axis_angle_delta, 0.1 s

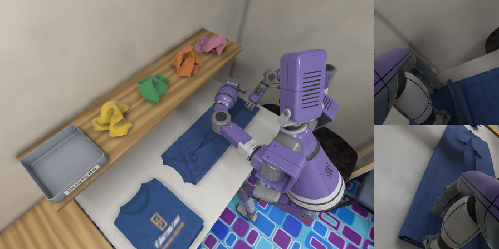R 358 -251 808, 0 0 -100, 10 99 0, 36, tips 15 21 124, 21 72 125, 4 72 125, -13 73 122. L 506 -253 808, -1 0 -100, -24 97 0, 36, tips 15 -21 125, 21 -72 126, 4 -72 125, -12 -73 122. Base. Camera 163 658 1826, 36 -43 -83, -77 -64 0

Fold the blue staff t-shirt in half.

right position: 0.1 0.2 -0.2; thumb: 0.0 0.0 0.0; index: 0.0 0.0 0.0; middle: 0.0 0.0 0.0; ring: 0.0 0.0 0.0
left position: 0.0 0.1 -0.2; rotation: -0.37 -0.19 0.91 0.1; thumb: 0.0 0.0 0.0
